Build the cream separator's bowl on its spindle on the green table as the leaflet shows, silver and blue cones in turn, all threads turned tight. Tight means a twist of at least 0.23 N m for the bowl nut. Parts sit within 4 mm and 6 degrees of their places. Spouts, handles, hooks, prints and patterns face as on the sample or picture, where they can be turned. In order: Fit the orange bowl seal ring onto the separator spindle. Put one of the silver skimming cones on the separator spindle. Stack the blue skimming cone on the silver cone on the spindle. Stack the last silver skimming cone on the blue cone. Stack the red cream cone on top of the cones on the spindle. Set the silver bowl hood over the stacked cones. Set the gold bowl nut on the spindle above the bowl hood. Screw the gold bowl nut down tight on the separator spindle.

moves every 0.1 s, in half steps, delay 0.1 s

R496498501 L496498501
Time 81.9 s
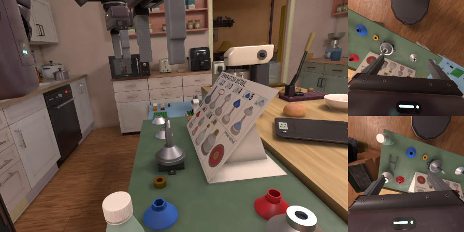C518 R493506328500600500456500590110e434422280 L459505407500600500456500590110e390407442

B501501495
B505505482
L498500502 B511509465
B516513451
B519516441
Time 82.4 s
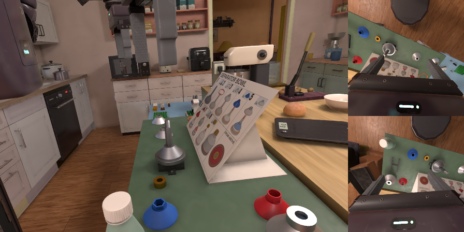C518 R490506323500600500463500593110e431422280 L462505404500600500463500593110e395407444

B521517435
B521517435
R496498498 B519516439
B516513449
B512509462
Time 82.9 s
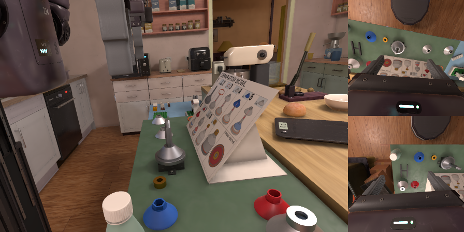C518 R483506309500600500486500599110e414422281 L475506394500600500485500599110e418407449

L496498501 B506505479
hold
hold
hold
hold
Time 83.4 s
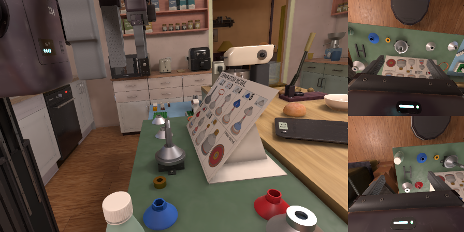C518 R480506306500600500491500600110e409423282 L477505391500600500491500600110e425407449

hold
hold
R498498502500496500500
R501498504500486500500
R506500509500474500500e516500501
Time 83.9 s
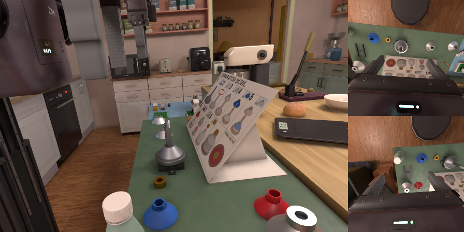C518 R481506306500600500488500599110e409422282 L477506391500600500491500600110e425407449

R512500512498460498500e525502502
R519502515498448498500e531500503
R524504518500440500500e535500504
R524506520500434500500e538502506
R522506522500432500500e538504506
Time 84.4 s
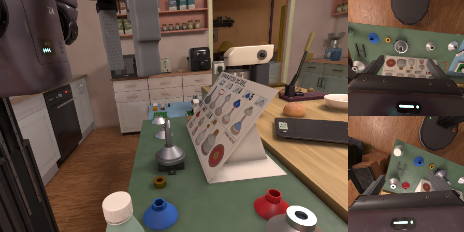C518 R486507309500600500445500584110e415422283 L477505391500600500491500600110e426407449

R520504523500434500500e535506504
R518506521500438500500e533506504
R515506518502448500500e527506503
R511504514502462500500e521504502
R506502511500476500500e515502503
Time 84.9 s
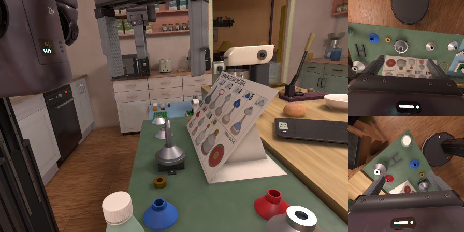C518 R492509314500600500409500541110e423424284 L477505391500600500491500600110e425407449

R501500506500488498500e511502502
hold
R496498503500500500500
hold
hold
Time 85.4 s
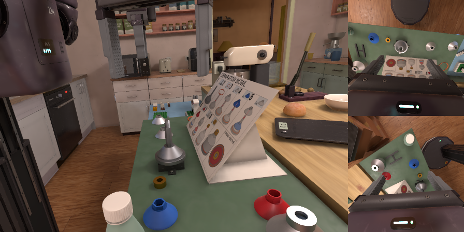C518 R493509315500600500406500534110e425424284 L477505391500600500491500600110e425407449

hold
hold
R494496503
hold
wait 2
L496510523500480500497
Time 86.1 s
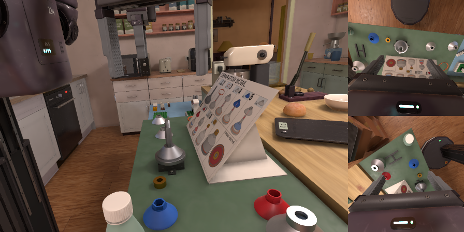C518 R492509315500600500406500534110e425424284 L477505391500600500491500600110e425407449

L494524546500458500500e521514541
L490540569500434500500e544532576
L489550587500416500500e547542591
L489554597500410500500e539550595
L489554597502408500500e524548587
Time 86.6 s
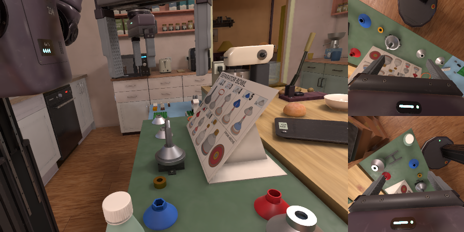C518 R492509315500600500406500534110e425424284 L476514405499600500447500585107e432413464

L489554595502406500500e508542578
L488554594502406500500e505554586
L488554594500406498500e504574593
L489554597500406500500e496582592
L489554599500408500500e484586584
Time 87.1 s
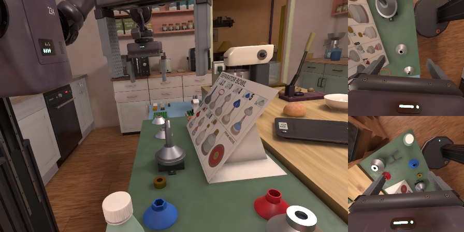C518 R492509315500600500406500534110e425424284 L473529431500600500401500511107e435429490

L489556597502408500500
L489554595502406500500
L490552591502406500500
L497554588500406500500
L506552582500406500500e466560537
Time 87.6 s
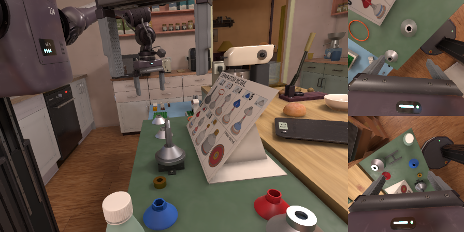C518 R492509316500600500406500534110e425424284 L471544458500600500430500429107e425449510

L525550573502406500500
L545548559502406500500e513542506
L568544541502406500500e541528491
L584542528502406500500e565516474
L595538520502406498500e573510465
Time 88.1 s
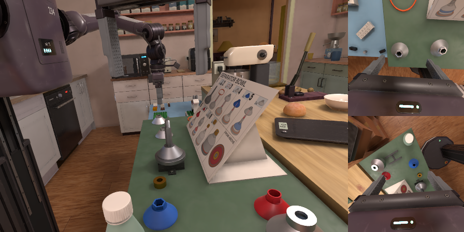C518 R492509316500600500406500534110e425424284 L481559476499600500513500401107e424462514

L598538515500406498500e576518458
L600536515500406498500e580526449
L598538515502408498500
L594538514502412498500
L583540512500420498500
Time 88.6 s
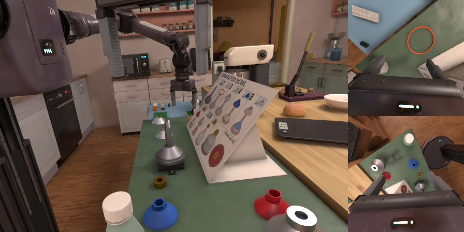C518 R492509316500600500406500534110e424424284 L508570481499600500586501448107e444468503

L554536507500444498500
L525528502500470498500
L508512501500486498500
hold
hold
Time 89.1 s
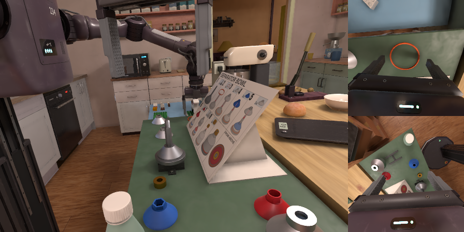C518 R493509316500600500406500534110e424424284 L521579483500600500600500492107e454477494

hold
hold
hold
L496498499
hold
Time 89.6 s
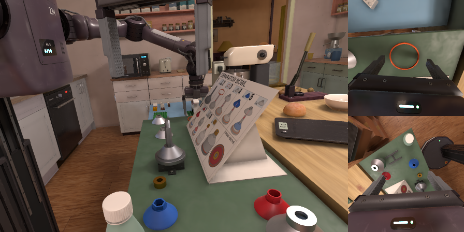C518 R493509316500600500406500534110e424424284 L521579483500600500600500492107e454477494

hold
hold
hold
L493508497
L491518495
L491524497
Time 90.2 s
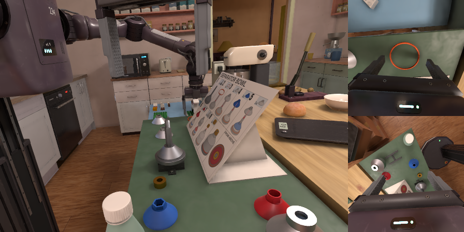C518 R492509316500600500406500534110e424424284 L521579483500600500600500492107e454477494

L495524497
L496522499
L498514500
L498506500
hold
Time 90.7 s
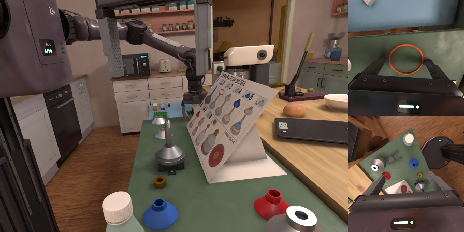C518 R492509316500600500406500534110e424424284 L520586483500600500600500492107e454480493

L496500499
hold
L496500499500500500460
L496500499500500500460
L498500498500500500460
hold
L498500500500500500460
L496500501500500500462
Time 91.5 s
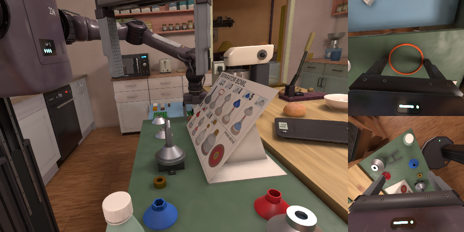C518 R492509316500600500406500534110e424424284 L520586482500600500600500492089e455480493

hold
hold
L496500501500500500497
L496500501500500500490
L498496500
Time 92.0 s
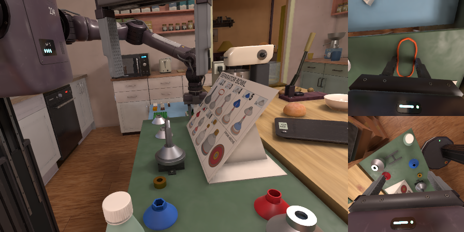C518 R492509316500600500406500534110e424424284 L520586482500600500600500492048e454480493

L498476500500500500510
L498450500
L498422500e494456509
L496400501
L495390497
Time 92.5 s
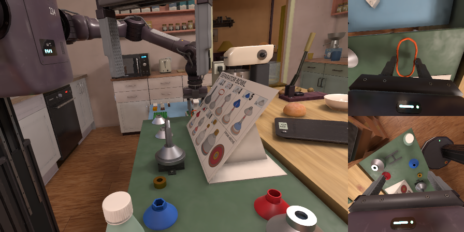C518 R493509316500600500406500534110e424424284 L520576483500600500600500492051e453475495

L492392491
L481402473
L465414453e484446503
L451440431e484446501
L441468417e489460498
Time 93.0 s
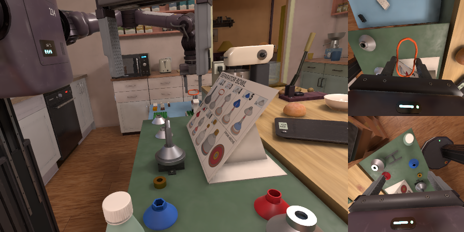C518 R493509316500600500406500534110e424424284 L516549477500600500600500491051e447460499

L439486407e499478492
L448492404e509486484
L458494400e521480470
L465492396e529476458
L471492393
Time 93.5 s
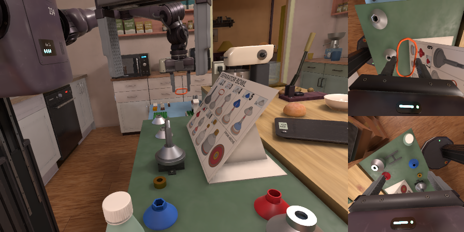C518 R492509316500600500406500534110e425424284 L502544452500600500600500492051e447452496

L477490392
L479492392e541492436
L481492392e537478424
L481490394e533478421
L481492394e532492419
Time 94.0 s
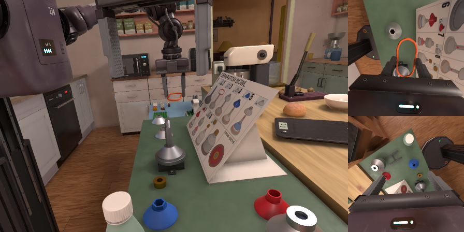C518 R493509315500600500406500534110e425424284 L496542422500600500600500492051e457448480

L481494394e530500419
L480496396e526504416
L481502402
L483514414
L489524447
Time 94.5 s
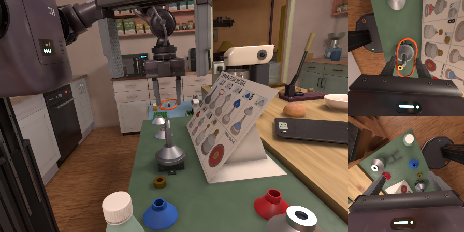C518 R492509315500600500406500534110e425424284 L491541392500600501600500492051e464447457

L495528483
L498518500
L499506504
hold
hold
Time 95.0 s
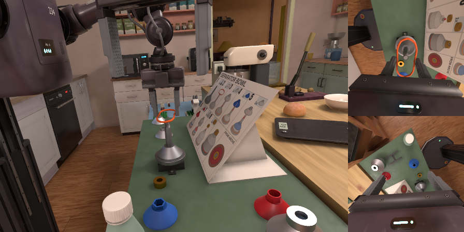C518 R493509316500600500406500534110e425424284 L490546385500600500600500492051e466451451

L496514501
L496530501
L496544503
L497552505
L496558503e508528488
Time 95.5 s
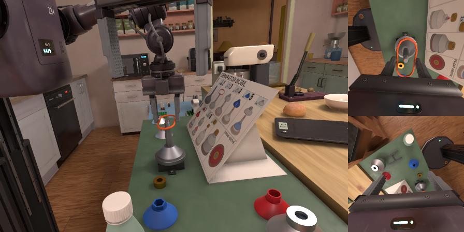C518 R492509315500600500406500534110e425424284 L490552385500600500600500492051e467454450

L498556502
L498550502
L496544501
L498532502
L498520502
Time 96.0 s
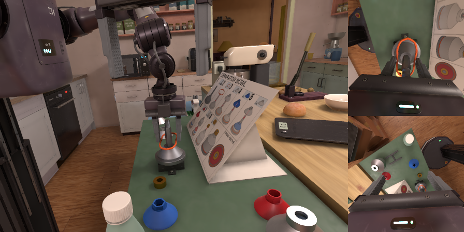C518 R492509315500600500406500534110e424424284 L490567385500600500600500492051e469462448

hold
hold
hold
hold
L498500502
L497500505
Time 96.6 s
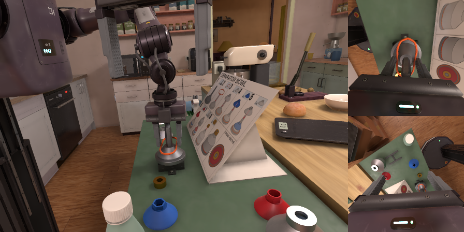C518 R492509315500600500406500534110e424424284 L490570385500600500600500492051e470464447

hold
hold
hold
L498498500500500500540
L498498500500500500540
L498498502500500500540
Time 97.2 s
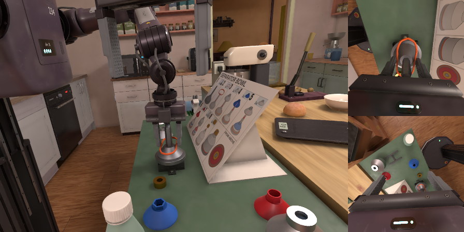C518 R492509315500600500406500534110e424424284 L490570385500600500600500492051e470464448

L498498502500500500540
L498498502500500500540
L496500503500500500535
hold
hold
